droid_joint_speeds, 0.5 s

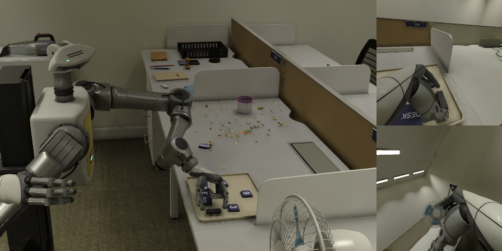R joints -43 29 106 118 -67 64 -137, 110 -597 354, 95 26 -18, 31 -90 31, 104, tips 9 -10 133, 25 112 135, 7 113 135, -11 113 131. L joints 83 21 -92 113 23 -68 143, 538 -225 36, 2 -60 -80, -100 -3 0, 38, tips 13 -14 134, 16 -88 136, 7 -47 80, -11 -44 72. Torso joints 527. Base. Camera 266 -1634 920, 12 92 -38, 99 -13 1

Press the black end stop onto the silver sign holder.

[0.00, 0.01, 0.00, 0.00, 0.00, 0.00, 0.01, 0.00, 0.000, 0.000, 0.000, 0.000, 0.000, 0.000, 0.000, 0.000, 0.000, 0.000, 0.000, 0.000, -0.01, -0.02, -0.03, -0.04, -0.02, 0.03, 0.03, 0.63, 0.000, 0.000, 0.000, 0.000, 0.000, 0.000, 0.000, 0.000, 0.000, 0.000, 0.000, 0.000, -0.003, 0.000, 0.000, 0.000]
